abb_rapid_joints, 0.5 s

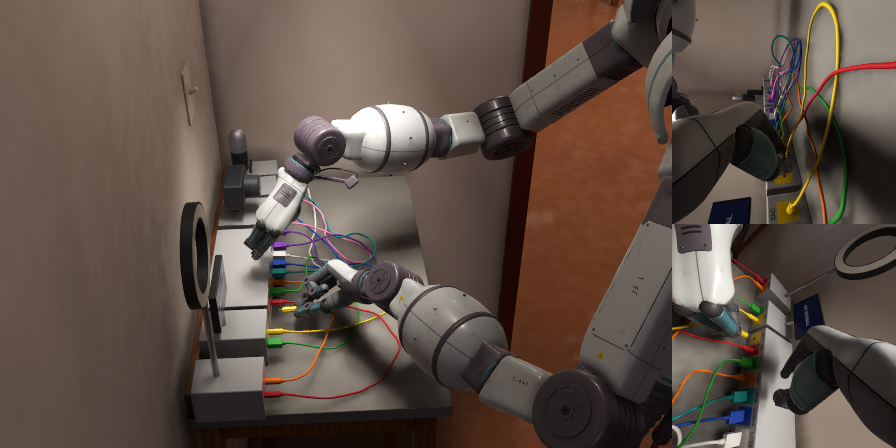R joints 47 16 -42 85 40 -60 -47, 781 29 124, 45 -12 -88, 24 97 -1, 10, tips 21 36 153, 23 80 155, 9 54 93. L joints 30 40 -54 103 -2 -27 -12, 680 112 47, 79 17 -59, -29 95 -11, 0, tips 21 -47 154, 24 -69 156, 9 -55 82. Torso joints 564. Base. Camera 327 1274 1084, 19 -80 -57, -98 -21 -4
T_ROB_R: MoveAbsJ [46.8,16.0,-42.1,84.5,40.2,-59.8,-46.7], vmax, fine, tool0;
T_ROB_R: g_MoveTo 10.4;
T_ROB_R: Set_thumb [21.3,36.3,153.3];
T_ROB_R: Set_index [23.1,80.0,155.1];
T_ROB_R: Set_middle [8.7,54.2,93.0];
T_ROB_L: MoveAbsJ [30.4,40.3,-53.6,102.9,-2.3,-26.9,-12.1], vmax, fine, tool0;
T_ROB_L: g_MoveTo 0.0;
T_ROB_L: Set_thumb [20.7,-47.2,153.9];
T_ROB_L: Set_index [24.3,-68.9,155.8];
T_ROB_L: Set_middle [8.5,-55.3,81.8];
Set_torso [563.6];
Set_base [0.0,0.0,0.0];

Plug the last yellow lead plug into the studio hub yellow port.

T_ROB_R: g_MoveTo 10.8;
T_ROB_R: Set_thumb [21.4,37.0,153.3];
T_ROB_R: Set_index [22.7,80.2,155.1];
T_ROB_R: Set_middle [8.6,54.2,93.4];
T_ROB_L: MoveAbsJ [30.5,40.4,-53.7,101.7,-3.1,-24.7,-12.7], vmax, fine, tool0;
T_ROB_L: Set_thumb [21.5,-55.1,151.7];
T_ROB_L: Set_index [25.3,-60.1,153.0];
T_ROB_L: Set_middle [8.5,-55.3,81.7];
